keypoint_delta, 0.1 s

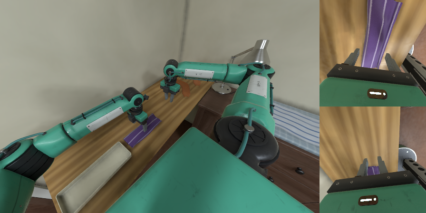R 60 458 523, 0 100 0, 77 0 -64, 30. L -116 511 356, 0 100 -1, 77 -1 -63, 80. Base. Head -43 45. Camera 1395, 0 71 70, 100 0 0

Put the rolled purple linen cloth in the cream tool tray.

R501498501497500504504501498 L506503517500501503500500503 B500500500 E501500
